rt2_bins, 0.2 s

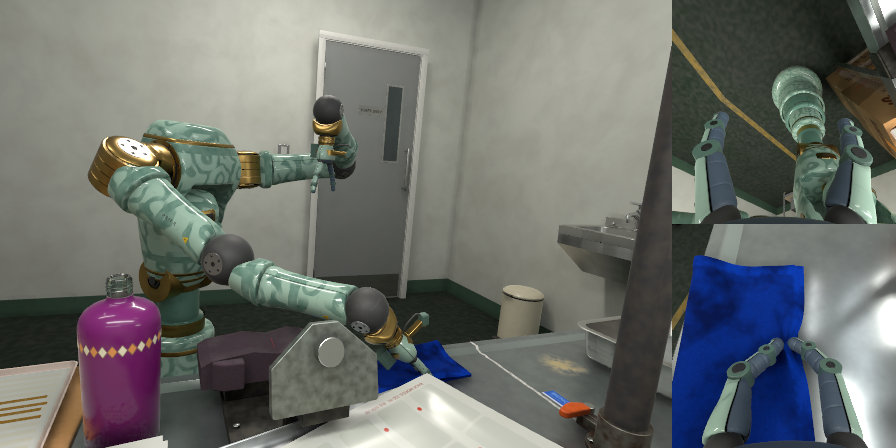R 604 -33 17, 44 54 -72, 77 -63 0, 3, tips 0 -5 98, 0 8 99. L 305 142 294, 0 0 -100, 0 -100 0, 83, tips 0 50 96, 0 -49 97. Camera 718 -652 357, -42 89 -16, 90 44 6

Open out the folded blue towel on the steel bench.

0 128 128 128 128 128 128 255 128 144 115 128 106 108 128 128 128 128 128 128 0 128 128 128 128 128 128
